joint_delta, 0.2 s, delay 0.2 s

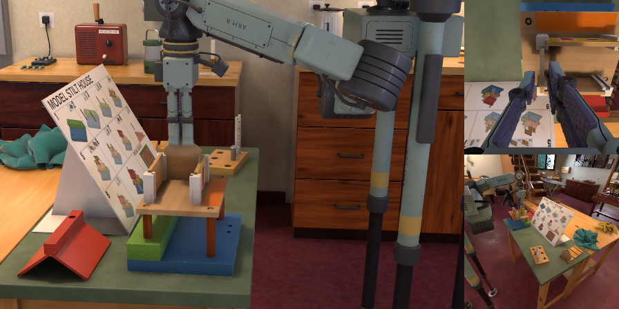R joints -91 104 66 114 66 105 156, 568 206 201, 0 -1 -100, 9 100 -1, 18. Torso joints 619. Base. Camera 485 1316 510, -1 -95 -30, -100 1 1

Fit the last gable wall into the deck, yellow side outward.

R553581469483414494318506 B500500500
